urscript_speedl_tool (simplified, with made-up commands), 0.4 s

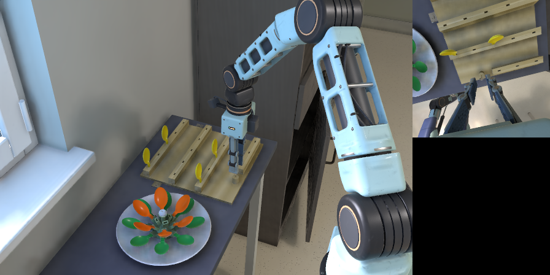R 80 891 1005, 0 100 0, 40 0 92, 27. Base. Camera 968, 0 62 78, 100 0 0

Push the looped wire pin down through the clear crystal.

speedl(in_tool([-0.001, 0.000, 0.029, 0.00, 0.00, 0.00]), a=5)
rq_move(205)
set_base([0.000, 0.000, 0.000])
